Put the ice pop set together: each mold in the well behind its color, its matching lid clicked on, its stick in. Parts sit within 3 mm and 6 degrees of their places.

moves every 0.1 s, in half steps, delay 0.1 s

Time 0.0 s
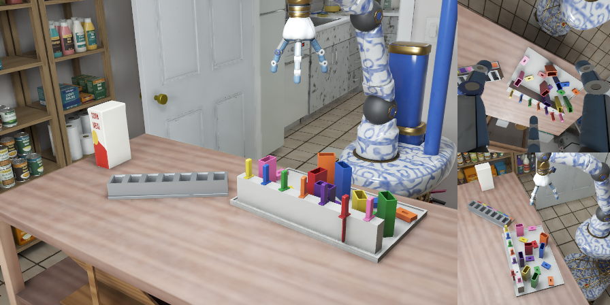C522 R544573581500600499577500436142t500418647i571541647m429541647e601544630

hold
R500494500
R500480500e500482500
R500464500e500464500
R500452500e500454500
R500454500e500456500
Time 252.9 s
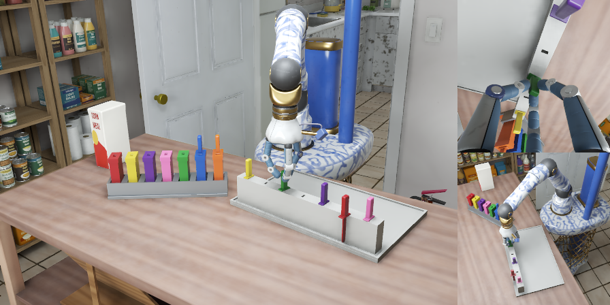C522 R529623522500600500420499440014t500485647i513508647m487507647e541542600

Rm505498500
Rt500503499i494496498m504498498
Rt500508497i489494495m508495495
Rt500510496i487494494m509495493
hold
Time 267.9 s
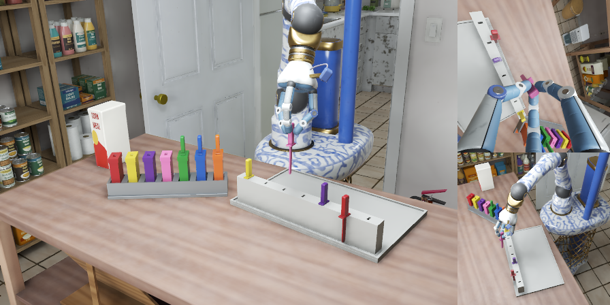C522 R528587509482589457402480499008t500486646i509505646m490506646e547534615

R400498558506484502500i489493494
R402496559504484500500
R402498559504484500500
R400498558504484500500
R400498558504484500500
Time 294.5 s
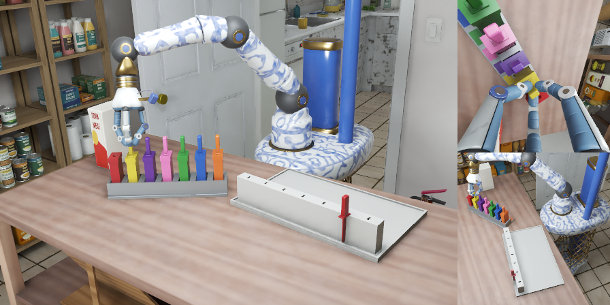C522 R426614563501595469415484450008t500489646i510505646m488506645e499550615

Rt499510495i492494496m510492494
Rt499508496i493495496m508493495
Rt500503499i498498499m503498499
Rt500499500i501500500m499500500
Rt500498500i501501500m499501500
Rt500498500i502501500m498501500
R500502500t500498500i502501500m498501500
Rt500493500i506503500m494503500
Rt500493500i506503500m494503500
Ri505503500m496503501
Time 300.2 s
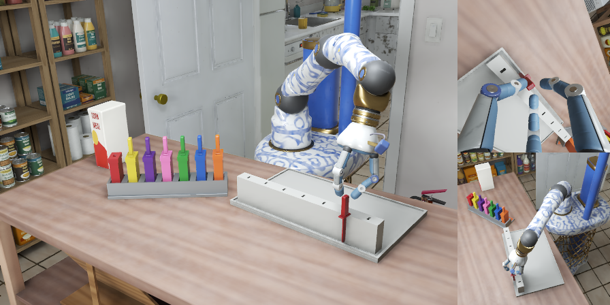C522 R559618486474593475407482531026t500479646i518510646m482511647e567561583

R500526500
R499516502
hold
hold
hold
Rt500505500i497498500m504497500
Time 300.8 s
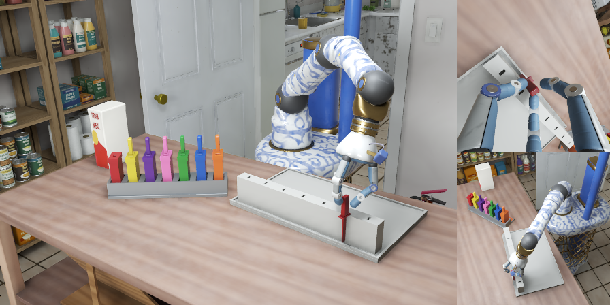C522 R559623487474593475407482531026t500479646i518510646m482511647e567561583

hold
Ri497498500m504497500
Rt500505500i496498500m505497500
Rt500505500m505498500
Ri496498500m505498500
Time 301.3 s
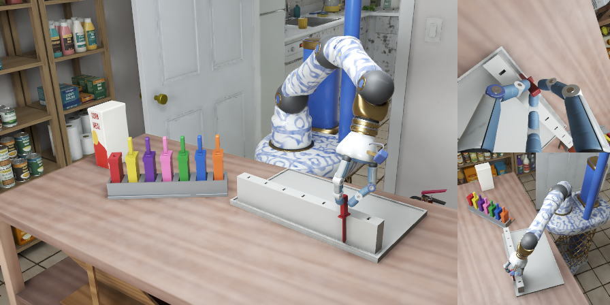C522 R559623487474593475407482531015t500485647i514508646m487507647e567561583

Rt500501500i499500500m502499499
Rt500504498i494496497m507495496
Rt500508495i489494493m511493492
Rt500511494i486492492m514491491
Ri488494493m513492492
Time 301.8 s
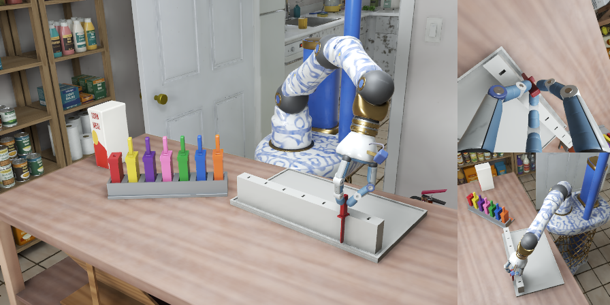C522 R559623487474593475407482531010t500487646i512506645m489507646e567561583

hold
Ri490495495
hold
hold
R500476500
R500452500
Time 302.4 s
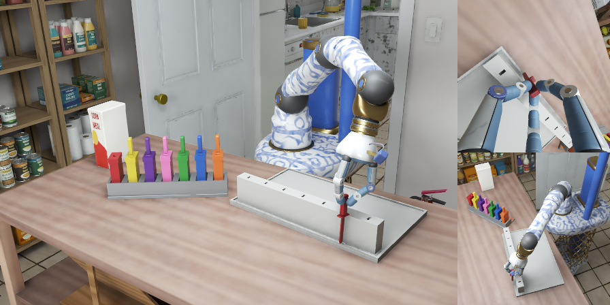C522 R559622487474593475407482531009t500487646i511506645m489507646e567561583

R500432500
R498424499m512491493
R494420501498498499500
R486426508498496499500
R458444526500492500500
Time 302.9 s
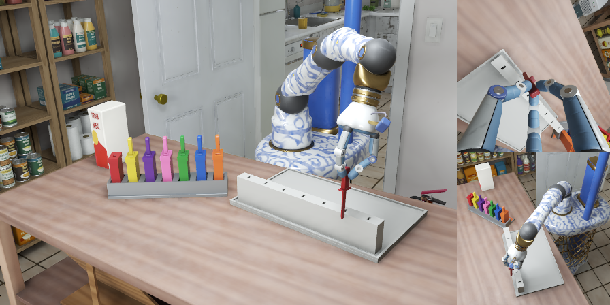C522 R558604487475593474406483530009t500487646i511506645m489506646e565561582

R433468538504488500500
R433484538506488499500
R452492527506492499500
R478496512504496500500
R492498505
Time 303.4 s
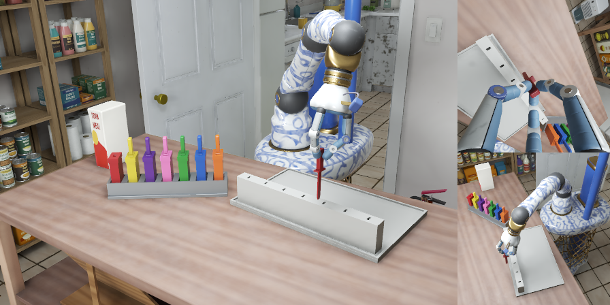C522 R545598494478594474404483522009t500487646i511506645m489506646e559551590

hold
hold
Rm511490492 B500499500
B500492500
B500479500
B500465500
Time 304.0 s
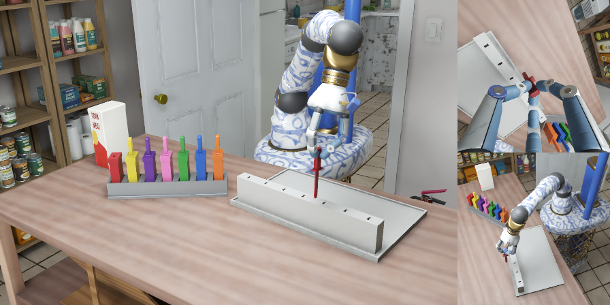C522 R544598495477594475404482521009t500487646i511506645m489506646e557551591

B500454500
B500448500
B500447500
B500452500
B500462500
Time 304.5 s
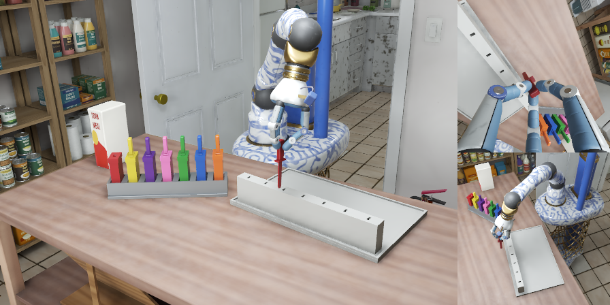C522 R523597510477594475404482521009t500487646i511506645m489506646e539551604

B500475500
hold
hold
hold
hold
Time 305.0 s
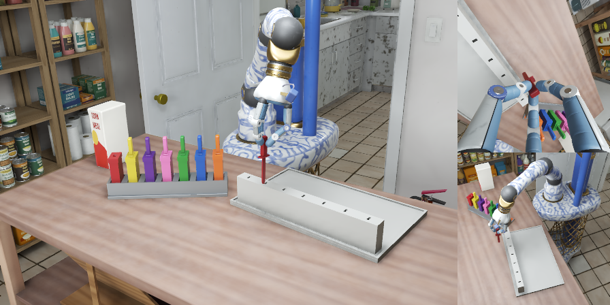C522 R517598515477594475404482521009t500487646i511506645m489506646e530551611

hold
hold
hold
hold
R496496502
R485484509500496500500
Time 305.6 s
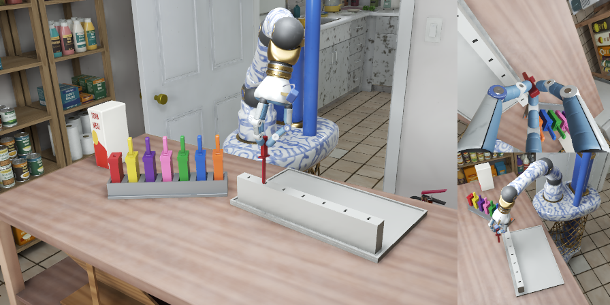C522 R516597515477594475404482521009t500487646i511506645m489506646e530551611

R467472519503494499500
R441466534503488499500
R419470546503484499500
R407474555504482498500t500511494i491496495m511490492
R403478557506482499500
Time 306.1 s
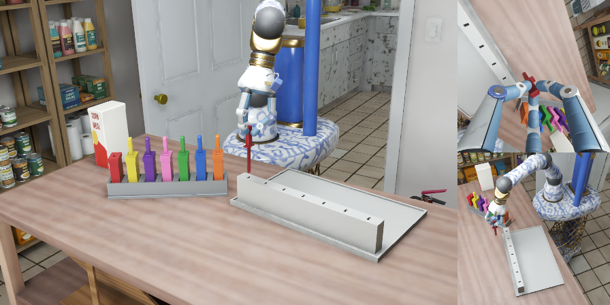C522 R505591521479594474402482513009t500487646i511506645m489506646e524545617

R402482554506480499500
R401482556504480500500
R403482557503480499500
R403484557503482499500
R403484557506482499500
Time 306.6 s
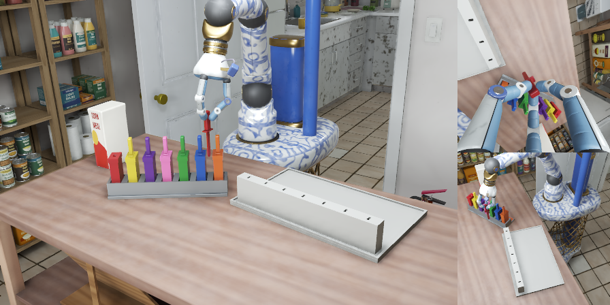C522 R482587534484595474402483497009t500488646i511506645m488506646e514537629

R401484556504480500500i492495496
R402484554503480499500
R403484557503480499500
R401484556503480499500
R401484556503480499500
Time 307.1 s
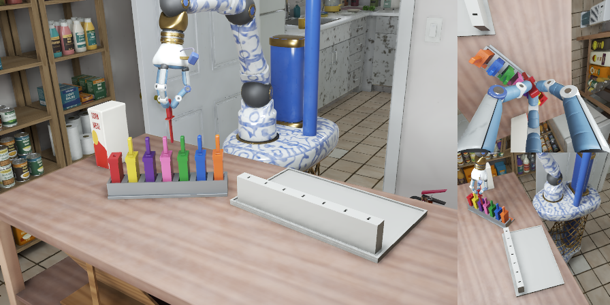C522 R455582550490596474404483477009t500488646i511506645m489506646e504536634

R402484554503480499500
R404488555503480499500
R402498554500480500500
R404508555500482500500
R414530550503484499500
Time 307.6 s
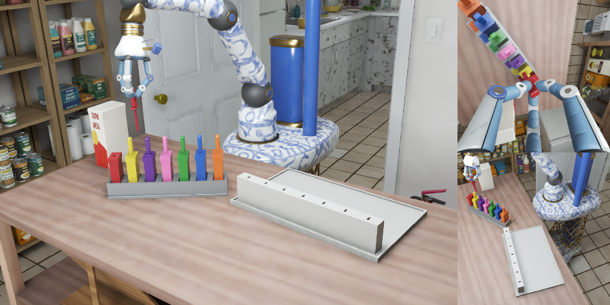C522 R429579564495596474410484460009t500488646i511506645m489506646e490540633

R429550541503486499500
R456554524500490500500
R481544512
R498524503
hold
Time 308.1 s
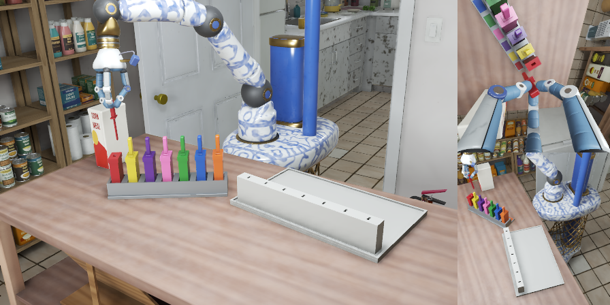C522 R414590573498597474414485450009t500488646i511506645m489506646e481545634

R500502500
R500500500
hold
Rt499511494i493495496m512490492
hold
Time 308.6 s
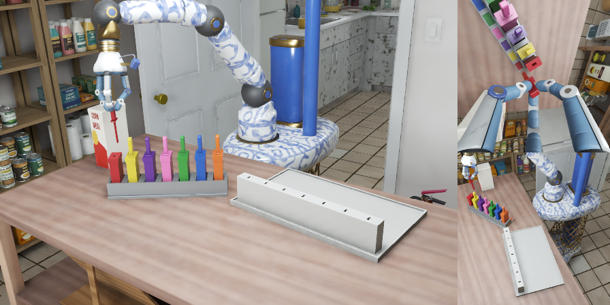C522 R414591573498597474414485451009t500488646i511506645m489506646e481544635

hold
R500502486497498501500
R500504469494498501500
R501506461494498501500
R500508462494498501500
